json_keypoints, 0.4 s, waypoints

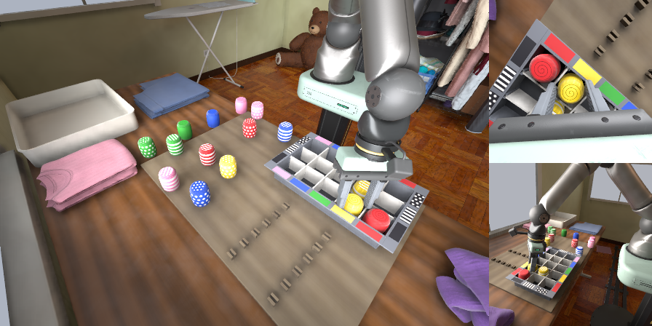R 501 339 71, 12 12 -98, 71 -71 0, 46. Camera 862 387 450, -49 -53 -69, -73 69 -1
{"arm": {"points": [486.5, 323.9, 189.2, 477.9, 362.2, 71.1, 524.4, 315.5, 70.9]}}

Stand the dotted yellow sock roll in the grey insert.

{"arm": {"points": [486.3, 324.0, 196.3, 474.8, 364.7, 77.9, 527.9, 311.5, 78.2]}}
